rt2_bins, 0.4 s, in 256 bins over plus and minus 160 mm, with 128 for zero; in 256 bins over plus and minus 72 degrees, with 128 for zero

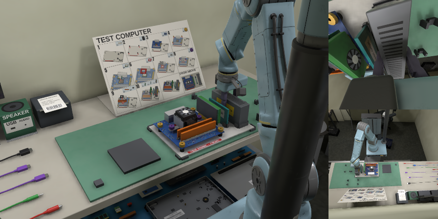R 451 -188 80, 0 0 -100, -3 -100 0, 40. Base. Camera -258 515 625, 73 -47 -50, -55 -84 -2

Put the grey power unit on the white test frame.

0 128 128 127 128 128 128 62 128 128 128
